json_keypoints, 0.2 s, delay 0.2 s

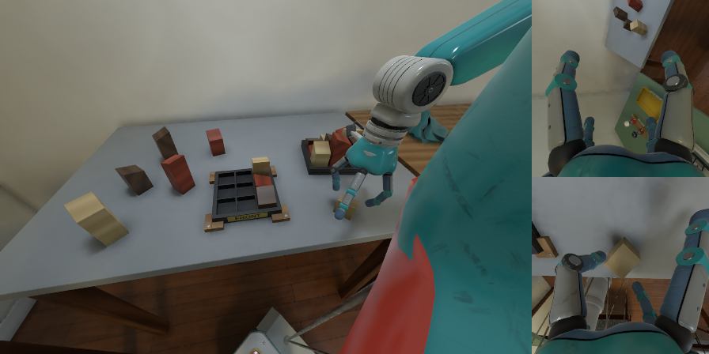R 177 -376 64, -2 13 -99, -100 -10 0, 56, tips 0 -35 124, 96 0 109, 0 34 123, -96 0 108. L 264 404 393, 65 -55 -52, -75 -55 -36, 126, tips 0 73 123, 73 0 123, 0 -73 123, -73 0 123. Base. Head -46 43. Camera 133 -59 353, 51 -52 -68, -72 -70 0
{"right": {"points": [179.2, -391.1, 183.3, 215.0, -372.3, 64.2, 139.8, -379.5, 64.4], "thumb": [0.0, -34.5, 123.6], "index": [95.7, 0.0, 108.9], "middle": [0.0, 34.4, 123.5], "ring": [-96.1, 0.0, 108.5]}, "left": {"points": [185.2, 469.7, 455.4, 208.8, 363.4, 366.6, 318.6, 443.7, 419.9], "thumb": [0.0, 72.7, 123.1], "index": [72.8, 0.0, 123.1], "middle": [0.0, -72.8, 123.1], "ring": [-72.8, 0.0, 123.1]}, "base": [0.0, 0.0, 0.000], "head": [-0.799, 0.749]}

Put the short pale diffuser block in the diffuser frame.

{"right": {"points": [180.0, -391.7, 179.3, 215.4, -372.8, 60.2, 140.8, -380.2, 60.4], "index": [95.9, 0.0, 108.7], "middle": [0.0, 34.3, 123.5], "ring": [-95.8, 0.0, 108.9]}, "left": {"points": [185.5, 469.7, 455.5, 209.0, 363.4, 366.6, 318.9, 443.7, 419.7]}}
